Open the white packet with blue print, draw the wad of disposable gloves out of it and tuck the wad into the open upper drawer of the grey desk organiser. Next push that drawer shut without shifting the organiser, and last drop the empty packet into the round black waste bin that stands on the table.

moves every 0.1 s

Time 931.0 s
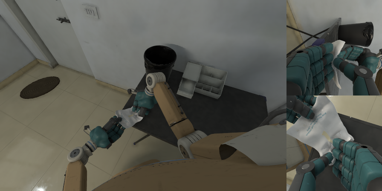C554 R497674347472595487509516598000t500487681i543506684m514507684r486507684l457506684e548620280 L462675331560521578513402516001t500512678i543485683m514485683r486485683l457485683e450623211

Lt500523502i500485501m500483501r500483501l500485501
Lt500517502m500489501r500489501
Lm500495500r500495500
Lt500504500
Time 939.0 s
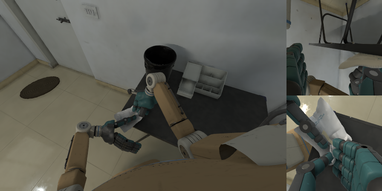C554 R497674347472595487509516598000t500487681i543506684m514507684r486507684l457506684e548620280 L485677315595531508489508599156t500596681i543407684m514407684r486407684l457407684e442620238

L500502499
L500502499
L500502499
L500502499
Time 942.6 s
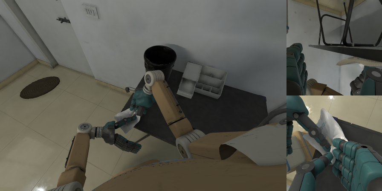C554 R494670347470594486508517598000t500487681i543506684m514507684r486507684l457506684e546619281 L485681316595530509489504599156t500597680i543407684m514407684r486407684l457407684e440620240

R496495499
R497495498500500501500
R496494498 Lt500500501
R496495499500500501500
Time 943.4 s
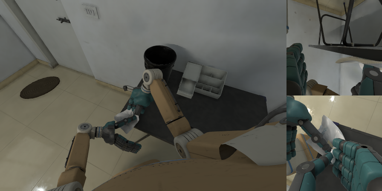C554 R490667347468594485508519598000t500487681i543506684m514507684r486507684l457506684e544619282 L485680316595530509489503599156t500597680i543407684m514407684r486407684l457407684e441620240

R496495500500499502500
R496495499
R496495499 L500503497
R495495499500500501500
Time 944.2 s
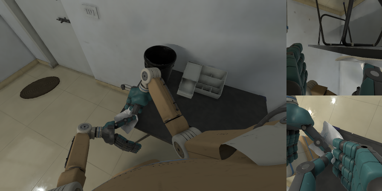C554 R487665346466593484506520598000t500487681i543506684m514507684r486507684l457506684e543618283 L485680316595530510488504599156t500597680i543407684m514407684r486407684l457407684e440620240

R496494500500500502500
R501498499500500500500
R503499499500500500500 Lt500496502
hold
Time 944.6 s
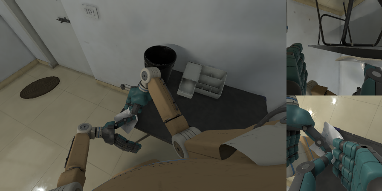C554 R486665346466593483506520598000t500487681i543506684m514507684r486507684l457506684e543618283 L485680316595530510488504599156t500598680i543407684m514407684r486407684l457407684e440620240

Lt500495502
hold
R500498499
Lt500495502
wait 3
R500497500500500501500 L501505496
L501506495
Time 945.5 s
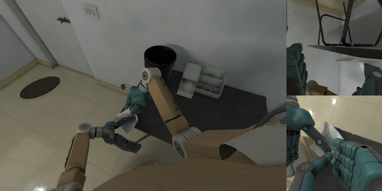C554 R487665346465592483506520598000t500487681i543506684m514507684r486507684l457506684e543618283 L485681316595530510488503599156t500596680i543407684m514407684r486407684l457407684e440620240

L501507495
hold
L501507496t500496503
L501507496
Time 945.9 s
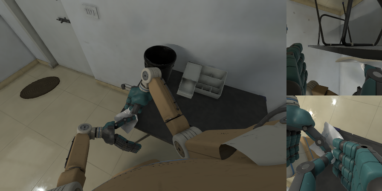C554 R487665347465592483506520598000t500487681i543506684m514507684r486507684l457506684e544618284 L485681316595530511488502599156t500597680i543407684m514407684r486407684l457407684e440620240

hold
L501507496
hold
Lt500495502
hold
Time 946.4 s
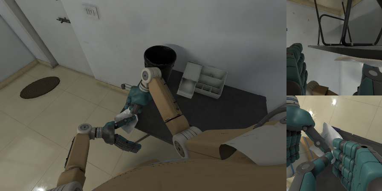C554 R487665347465592483506520598000t500487681i543506684m514507684r486507684l457506684e544618284 L485681317595529511488501599156t500596681i543407684m514407684r486407684l457407684e440620240

L501507495
R500496499 L501508495
R499494499
R499494500
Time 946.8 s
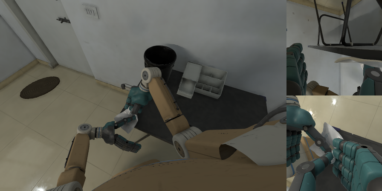C554 R487665347465592483506520598000t500487681i543506684m514507684r486507684l457506684e543618284 L485681317595529511488501599156t500596681i543407684m514407684r486407684l457407684e440620240

R499493501
R498493500
R498492500
R498492500 Lt500496502
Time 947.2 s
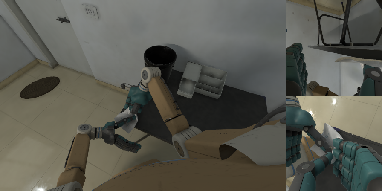C554 R486664347465592483507520598000t500487681i543507684m514507684r486507684l457506684e543618284 L485681317595529511488500599156t500596680i543407684m514407684r486407684l457407684e440620240

R498492501
R498491501
R498491500 Lt500495502
R498491500 Lt500495502
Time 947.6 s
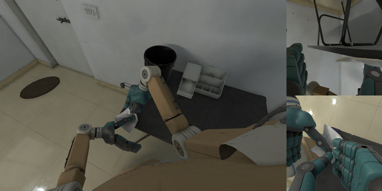C554 R486663347465592483507520598000t500487681i543507684m514507684r486507684l457506684e543618284 L485681317595529511488500599156t500597680i543407684m514407684r486407684l457407684e440620240

R498491500
R498491501
R497490501 Lt500494503
R497490501
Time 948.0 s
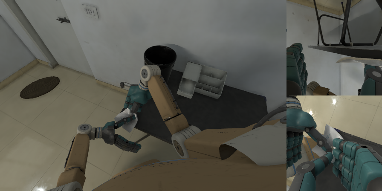C554 R486662347466592483507520598000t500487681i543507684m514507684r486507684l457506684e542618284 L485681317595529511488500599156t500598679i543407684m514407684r486407684l457407684e440620240

R500498499500500500500 Lt500493503
R501499499500500501500
hold
R500497500 Lt500492504
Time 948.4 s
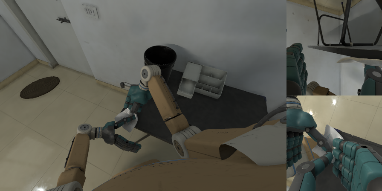C554 R486662347465592483506520598000t500487681i543507684m514507684r486507684l457506684e543618284 L485681317595529511488500599156t500598680i543407684m514407684r486407684l457407684e440620240

hold
hold
hold
R501497500501500500500
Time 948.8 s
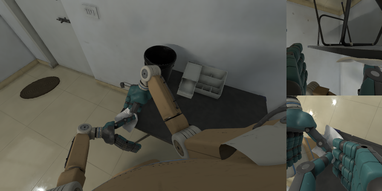C554 R486662347465592483506520598000t500487681i543507684m514507684r486507684l457506684e543618284 L485681317595530511488500599156t500597680i543407684m514407684r486407684l457407684e440620240

R502498501 Lt500492504
R503499501 L502508494
R504499502500500499500 Lt500491504
R505499502
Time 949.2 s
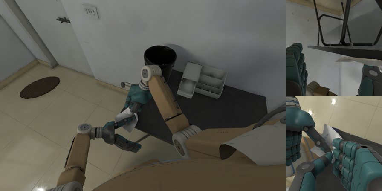C554 R487663348466593484507519598000t500487681i543506684m514507684r486507684l457506684e543618285 L485681317595530511488500599156t500596681i543407684m514407684r486407684l457407684e440620240

R505500501501500499500 Lt500491503
R504500501501500499500
R504499501 Lt500493502
R504499501500500499500
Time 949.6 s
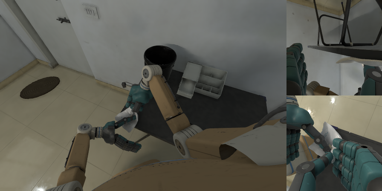C554 R489663349467593485507519598000t500487681i543506684m514507684r486507684l457506684e544618285 L485681317595529511488500599156t500595681i543407684m514407684r486407684l457407684e440620241

R504500501501500499500 Lt500494502
R503500501501500499500
R503499501 Lt500495503
R503499501
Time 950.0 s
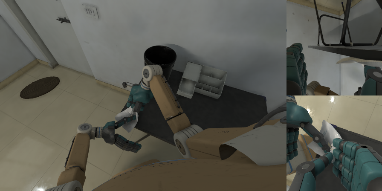C554 R490664350468594485507518598000t500487681i543506684m514507684r486507684l457506684e545618285 L485681317595529511488500599156t500595680i543407684m514407684r486407684l457407684e440620241

R503499501500501499500 Lt500495503
R504499501
R503498501501500499500
R503498501 Lt500495502
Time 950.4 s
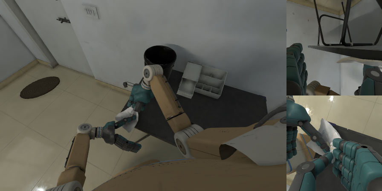C554 R491664350469594486508517598000t500487681i543506684m514507684r486507684l457506684e545618286 L485681317595529511488500599156t500596681i543407684m514407684r486407684l457407684e440620241

R503497501
R504497502 Lt500496502
R503497502
R503496502
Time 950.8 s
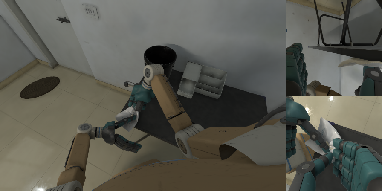C554 R492664351469594486508517598000t500487681i543506684m514507684r486507684l457506684e546618286 L485681317595529511489500599156t500596681i543407684m514407684r486407684l457407684e440620241

Lt500496502
R503496502500500499500
R503496502
R503495502
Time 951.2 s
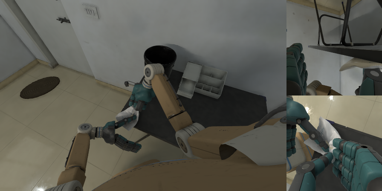C554 R493664351470594486508517598000t500487681i543506684m514507684r486507684l457506684e547618287 L486681317595529511489500599156t500597680i543407684m514407684r486407684l457407684e440619241

R503495502501500500500 Lt500495502
R503495502
R503495502
R503494503
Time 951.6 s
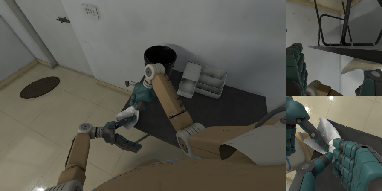C554 R494663352470594486508517598000t500487681i543506684m514507684r486507684l457506684e547618287 L486681317595529510489500599156t500597680i543407684m514407684r486407684l457407684e440619241

R504494503501500499500 Lt500495502
R504494503
R503493503
R503493503 L498508493491499501500
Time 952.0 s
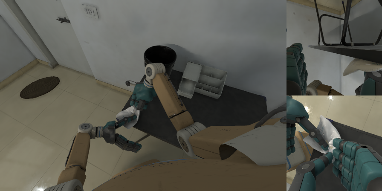C554 R495663352471595486508517598000t500487681i543506684m514507684r486507684l457506684e548618287 L486681317595529510490500599156t500597680i543407684m514407684r486407684l457407684e440619242

R503493503 L498509493
R500498499500500500500
Lt500494503
hold
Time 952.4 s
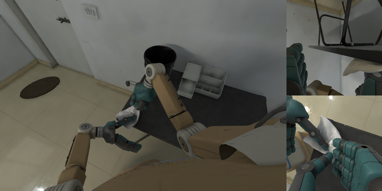C554 R495664352470595486508517598000t500487681i543506684m514507684r486507684l457506684e548618287 L486682317595529510490500599156t500597680i543407684m514407684r486407684l457407684e440619242

hold
Lt500493503
hold
L498509493
L498510493
L498511492
L498512492
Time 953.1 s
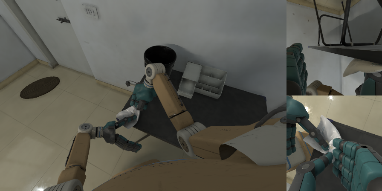C554 R495664352470595486508517598000t500487681i543506684m514507684r486507684l457506684e548618288 L486682317595529510489499599156t500597680i543407684m514407684r486407684l457407684e440619242

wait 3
L498511492
hold
Lt500493504
hold
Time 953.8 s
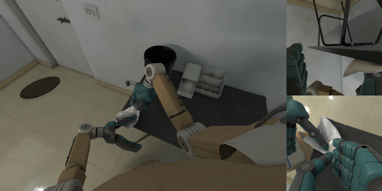C554 R495664352470595486508517598000t500487681i543506684m514507684r486507684l457506684e548618288 L486682317595529511489498599156t500597680i543407684m514407684r486407684l457407684e440619242

R500496500 L498511492
R501495501 L498512493
R501494501 Lt500493503
R501494502
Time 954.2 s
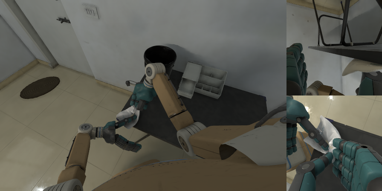C554 R495663352471595486508517598000t500487681i543506684m514507684r486507684l457506684e548618288 L486682317595529511489497599156t500596681i543407684m514407684r486407684l457407684e440619242

R501493502
R501492502
R502491503
hold
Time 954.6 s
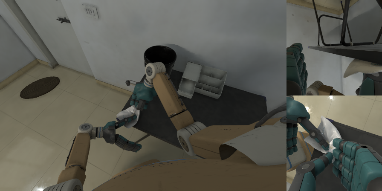C554 R495663352471594486508517598000t500487681i543506684m514507684r486507684l457506684e548617288 L486682317595529511490497599156t500597680i543407684m514407684r486407684l457407684e440619242

R502491504
R501490504
R501489504 Lt500493503
R501489504
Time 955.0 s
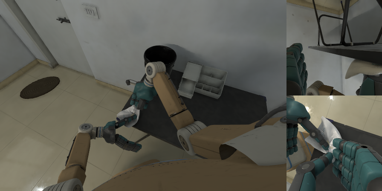C554 R495662353471594486508518598000t500487681i543506684m514507684r486507684l457506684e548617289 L486682317595529511490497599156t500597680i543407684m514407684r486407684l457407684e440619242

R502489504 Lt500492503
R502488504
R501488504
R501487505
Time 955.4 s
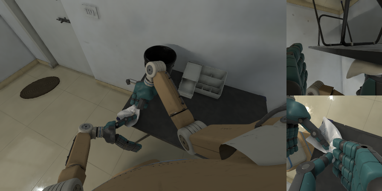C554 R495661353470594486508518598000t500487681i543506684m514507684r486507684l457506684e549617289 L486682317595529510490497599156t500598679i543407684m514407684r486407684l457407684e440619242

R502487505 Lt500491504
R502488505 L497512490
R502488505 Lt500490505
R502487505
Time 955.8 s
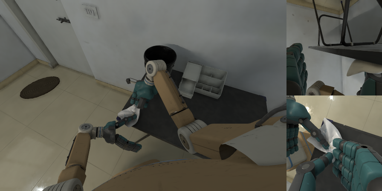C554 R496660353470594485508518598000t500487681i543507684m514507684r486507684l457506684e549617290 L486682317595529510490497599156t500598679i543407684m514407684r486407684l457407684e440619242

R502487505 L497512491t500489505
R501487505 Lt500488505
R501487505
R501487506 Lt500488505
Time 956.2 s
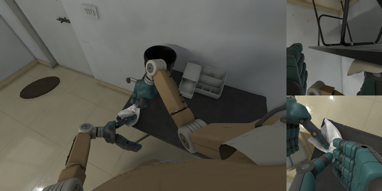C554 R496659353471594485509518598000t500487681i543507684m514507684r486507684l457506684e549617290 L486682317595529511490497599156t500598680i543407684m514407684r486407684l457407684e440619242

R502486506 Lt500488505
R502486506 Lt500488505
R502486505 Lt500488505
R501487505 Lt500488505
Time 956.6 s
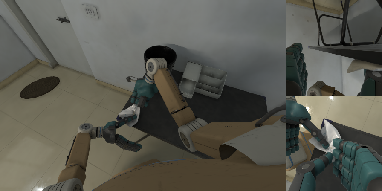C554 R496658354471594486509518598000t500487681i543507684m514507684r486507684l457506684e550616291 L486682317595529511490497599156t500597680i543407684m514407684r486407684l457407684e440619242

R501487505
R501487504
R501488504
R502488505
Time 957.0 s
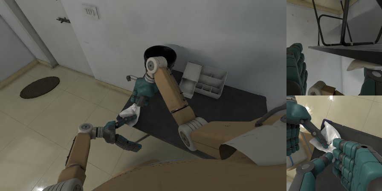C554 R496657355470594486509518598000t500487681i543507684m514507684r486507684l457506684e550616292 L486682317595529511490497599156t500597680i543407684m514407684r486407684l457407684e440619242

R502487505
hold
R501487505
R502487505
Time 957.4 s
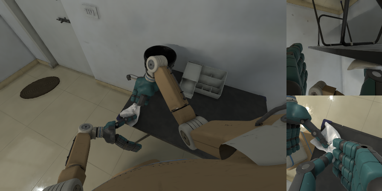C554 R497655355471594485508518598000t500487681i543507684m514507684r486507684l457506684e550616293 L486682317595529511490497599156t500597680i543407684m514407684r486407684l457407684e440619242

Lt500488506
hold
R501489504
hold
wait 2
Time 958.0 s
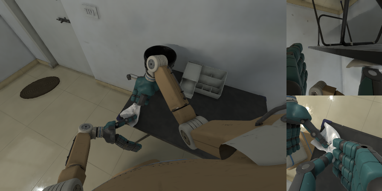C554 R497655355471594485508518598000t500487681i543507684m514507684r486507684l457506684e550616293 L486682317595529511490497599156t500596681i543407684m514407684r486407684l457407684e440619242

R498496501 Lt500489505
R495503497 Lt500489504
R494509494
R494512492 Lt500490503
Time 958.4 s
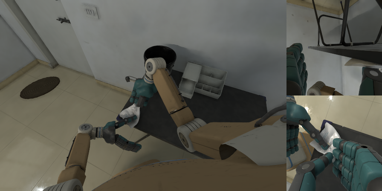C554 R495658354470595486508517598000t500487681i543507684m514507684r486507684l457506684e548616291 L486682317595529511489497599156t500594682i543407684m514407684r486407684l457407684e439619242

R496509494
Lt500492502
Lt500493502
R500499499 Lt500494502
Lt500495503
Lt500495503
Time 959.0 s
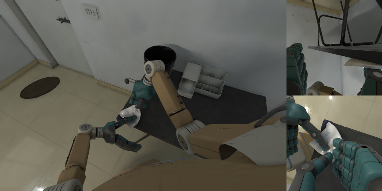C554 R494660353471595486508517598000t500487681i543507684m514507684r486507684l457506684e547617290 L486682317595529511489497599156t500594681i543407684m514407684r486407684l457407684e439619242

Lt500495503
Lt500496502
hold
R499499500
Lt500497502
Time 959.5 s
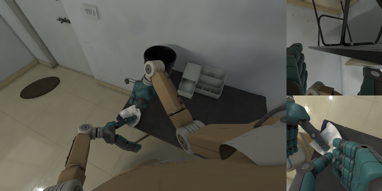C554 R494660354471595486508517598000t500487681i543507684m514507684r486507684l457506684e547617290 L486682317595529511489497599156t500594681i543407684m514407684r486407684l457407684e439619242

hold
Lt500497501
Lt500497501
L498507494
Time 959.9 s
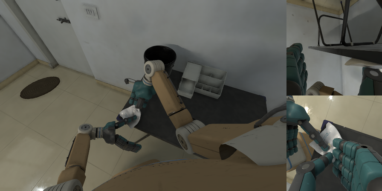C554 R494660354471595486508517598000t500487681i543507684m514507684r486507684l457506684e547617290 L486682317595529511489497599156t500595681i543407684m514407684r486407684l457407684e440619242

L496498495t500498501
L493491497
L489489501t500498501
L484490505t500499500
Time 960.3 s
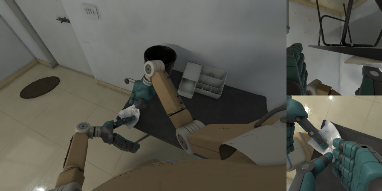C554 R494660353471595486508517598000t500487681i543507684m514507684r486507684l457506684e547617289 L483679316595531509489505599156t500594682i543407684m514407684r486407684l457407684e439620239

L478492509t500501499
L480496507t500503499
L490498503
hold
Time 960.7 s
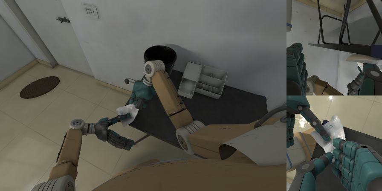C554 R494660353471595486508517598000t500487681i543507684m514507684r486507684l457506684e548617288 L476678319595531508489508599156t500595681i543407684m514407684r486407684l457407684e434618244

R501498499
L501498498
hold
hold
hold
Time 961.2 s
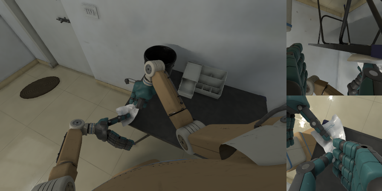C554 R494660353471595486508517598000t500487681i543507684m514507684r486507684l457506684e547617289 L476678319595531508489508599156t500596681i543407684m514407684r486407684l457407684e433618243

L501489498
R501499499 L502480498
R504499498 L505482499
R507499497 L507488501
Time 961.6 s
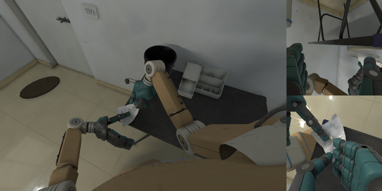C554 R495660353471595486508517598000t500487681i543507684m514507684r486507684l457506684e548617289 L477672319595531509488508599156t500596681i543407684m514407684r486407684l457407684e436619240

R511500497 L510493503
R515501496 L511496504
R518501495 L508498503
R517500495
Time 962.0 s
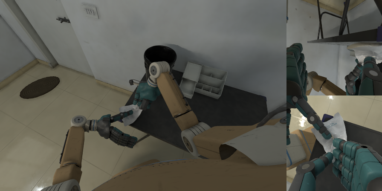C554 R501661351471595486508517598000t500487681i543507684m514507684r486507684l457506684e553618287 L481671321595531508489508599156t500596681i543407684m514407684r486407684l457407684e438619241

R510499496
R503499498
hold
hold
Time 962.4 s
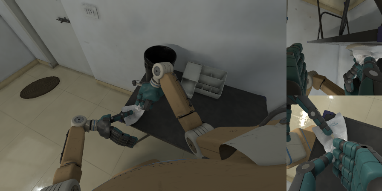C554 R503661351470595486508517598000t500487681i543507684m514507684r486507684l457506684e556618286 L480671321595531508489508599156t500596681i543407684m514407684r486407684l457407684e438619241

hold
hold
hold
R500504499 L497502501
R499510499 L495506504
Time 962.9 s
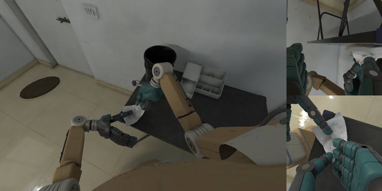C554 R503663351471595486508517598000t500487681i543507684m514507684r486507684l457506684e555618286 L480672322595531508489508599156t500596681i543407684m514407684r486407684l457407684e437619242

R499512499 L496509504
R499510500 L498510502
R500505499 L499511500
L500510499
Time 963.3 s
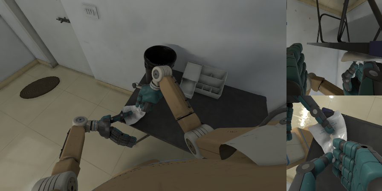C554 R503667351471595486508517598000t500487681i543507684m514507684r486507684l457506684e555619285 L479677323595530508489508599156t500596681i543407684m514407684r486407684l457407684e435617247

L500505499
R500499499
hold
L500499498
hold
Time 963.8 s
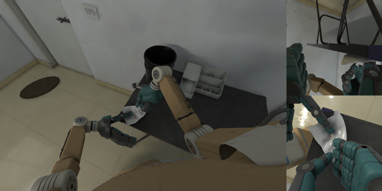C554 R503667351471595486508517598000t500487681i543507684m514507684r486507684l457506684e555619285 L479678323595531509488508599156t500596681i543407684m514407684r486407684l457407684e434617248

L500501498
L500504499
L500505499
L500507498
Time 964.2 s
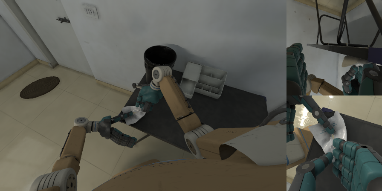C554 R503667351471595486508517598000t500487681i543507684m514507684r486507684l457506684e555619285 L479680323595530509489506599156t500596681i543407684m514407684r486407684l457407684e434616249

L499508498
L499510498t500501499
L499511497
L499511496
